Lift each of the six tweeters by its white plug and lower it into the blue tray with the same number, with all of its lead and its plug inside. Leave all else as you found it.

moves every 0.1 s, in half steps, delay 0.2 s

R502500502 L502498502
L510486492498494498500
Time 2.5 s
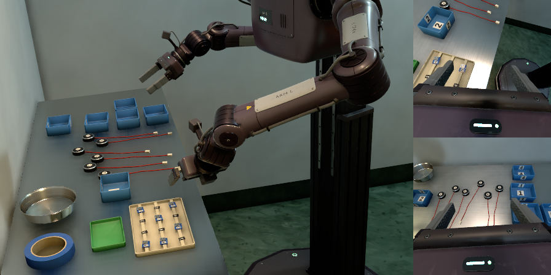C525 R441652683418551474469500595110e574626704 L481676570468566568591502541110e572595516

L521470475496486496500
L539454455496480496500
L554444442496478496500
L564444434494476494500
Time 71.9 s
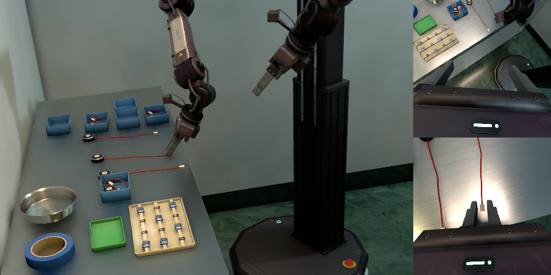C525 R458696647445583500501500600018e472594712 L530622584446579530547499588110e634538589

hold
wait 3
R500500506
hold
hold
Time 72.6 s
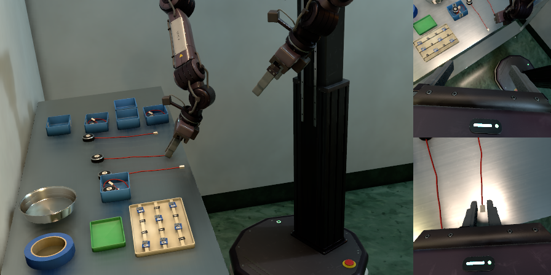C525 R458697647445583500501500600018e472594712 L530622584446579530547499588110e634538589

hold
R500500504500500500482
hold
hold
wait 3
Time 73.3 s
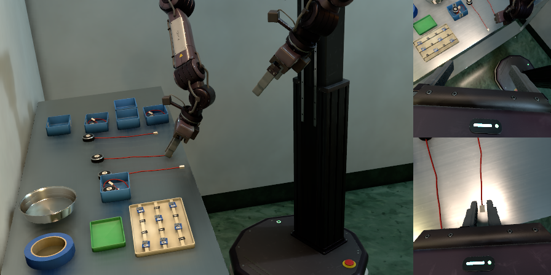C525 R458697648445583500500500600014e472594712 L530622584446579530547499588110e634538589

hold
hold
R494474500
R488444499e477484512
R470414500
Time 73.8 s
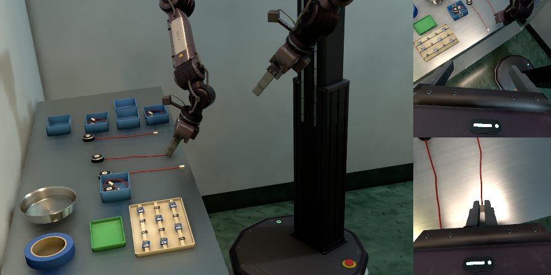C525 R458697648445583500500500600009e472594712 L530622584446579530547499588110e633538589

R452396503
R432392501
R418396500500500500500
R406406499
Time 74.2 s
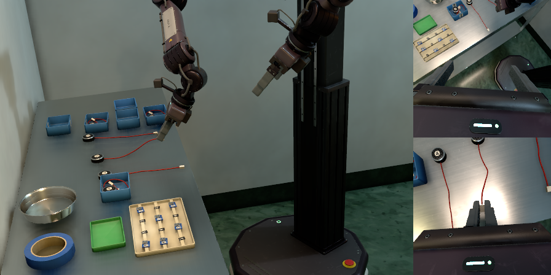C525 R451680648445583500500501600009e465590718 L530622584446579530547499588110e633537589

R396418501
R392428500
R392436500
R400444501500498500500
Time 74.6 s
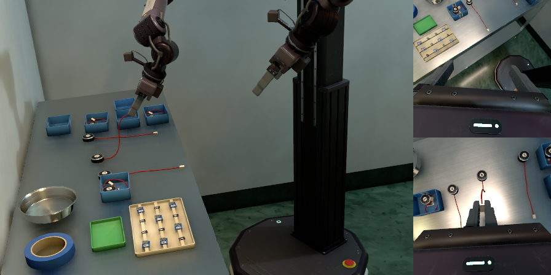C525 R431659647445584500500500600009e458583723 L530622584446579530547499588110e634537589

R412448502
R432450503
R450450502
R464448503500500502500
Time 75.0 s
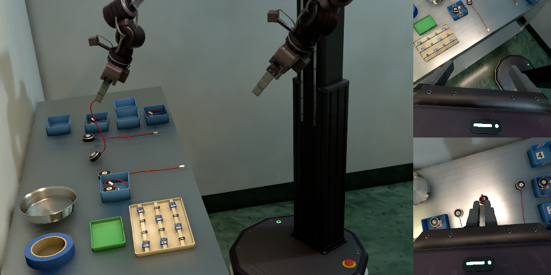C525 R411648647445584500499500600009e452574724 L530622584446579530547499588110e634537589

R472446506
R478446523502496500500
R485446543504492500500
R494454558506484500500
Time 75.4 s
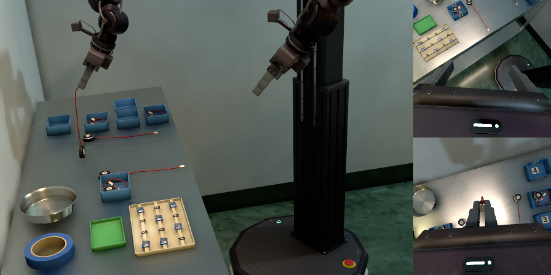C525 R399636647445583499499500600009e450569723 L530622584446579530547499588110e634537589

R505464569508474501500
R518474584510468501500
R527484598512462501500
R532492615514456501500
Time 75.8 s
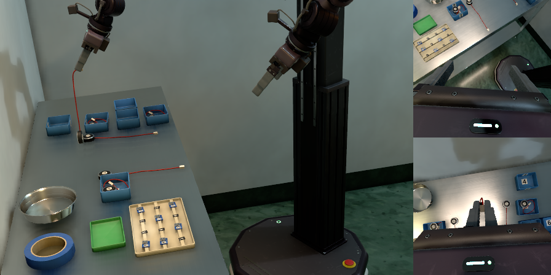C525 R398626659445583496486496599009e447565736 L530622584446579530547499588110e634537589

R533498631516452503500
R530502640516450503500
R526502642516450505500
R524500638516448505500
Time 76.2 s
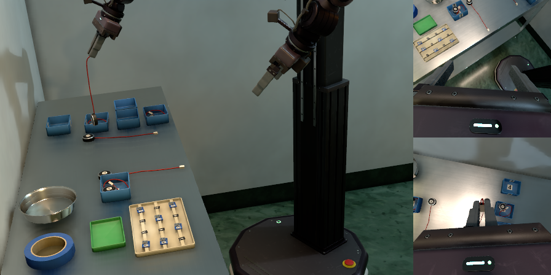C525 R403623679446583488460487591009e452558767 L530622584446579530547499588110e634537589

R521500630516448507500
R518500618514450507500
R517500603512454507500e584426552
R514502589510460507500
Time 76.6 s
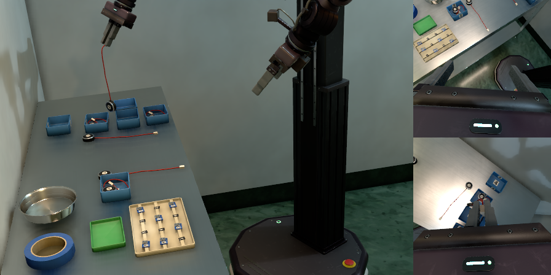C525 R410624713449583477427473562009e471539795 L530622584446579529547500588110e633537589

R513506577510464507500
R510514563508472507500
R506522551506480504500
R506524534504488502500
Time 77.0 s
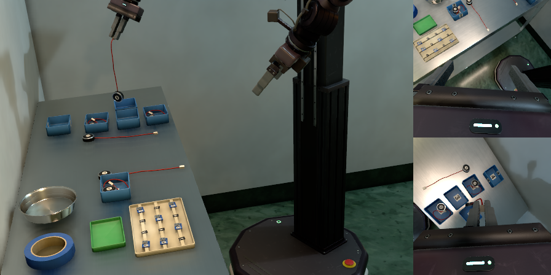C525 R413625733454583469413465534009e487525803 L530622584446579529547499588110e633538589

R507522519502494502500
R505514508
hold
hold
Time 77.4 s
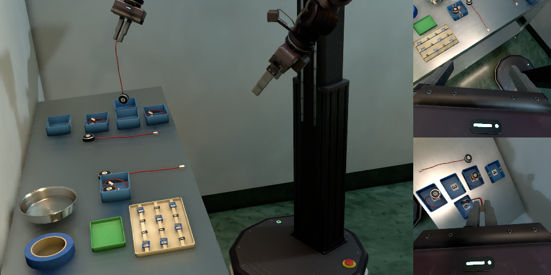C525 R414630741455583466411462523009e488523803 L530622584446579529547500588110e633538589

hold
hold
hold
R504498500
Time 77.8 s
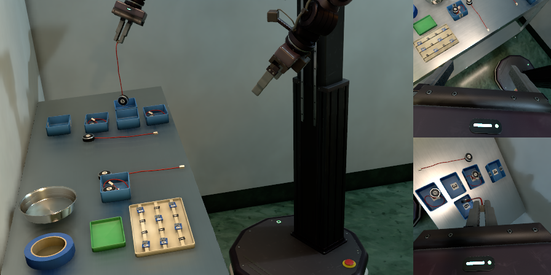C525 R415630741455583466411461523009e488523803 L530622584446579529547500588110e633538589

hold
R502498500
R502498500
hold
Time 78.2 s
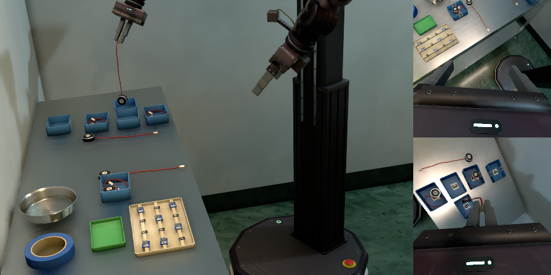C525 R415630741455583466411461523009e488523803 L530622584446579529547500588110e633538589

hold
hold
R502524500
R502548498498498500500
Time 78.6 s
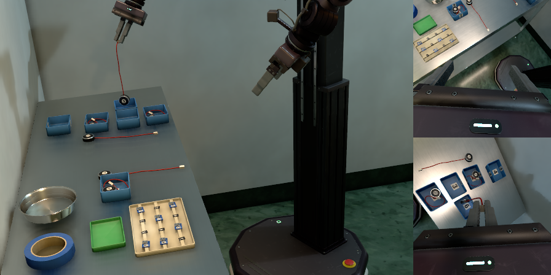C525 R415630741455583466411461523009e488523803 L530622584446579529547500588110e633538589

R492548499494494506500
R481538511491490513500
R474532550495490512500
R470532590500494506500
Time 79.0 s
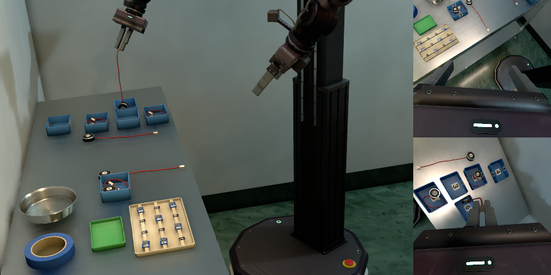C525 R414638741455582464411461522009e484527802 L530622584446579529547499588110e633538589

R472542610502508498500
R476556615502526494500
R480570615499544492500
R488580607495554490500
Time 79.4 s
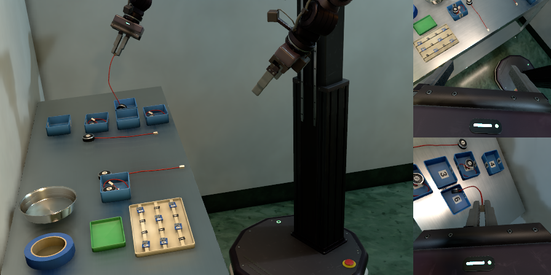C525 R408647757452579462412457521009e481529801 L530622584446579529547500588110e633538589

R499584594493556487500
R513578575493552487500
R536550525495544486500
R562520474495538482500
